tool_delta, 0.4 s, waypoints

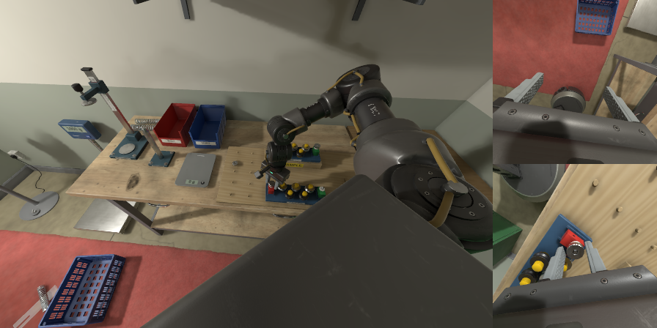R 110 624 396, 0 100 0, -73 0 69, 37. L -866 487 -126, -1 100 1, 9 -1 100, 110. Base. Head -32 52. Camera 703, -1 78 63, 100 1 0

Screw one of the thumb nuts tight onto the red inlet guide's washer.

R500500500500500428481 L500500500
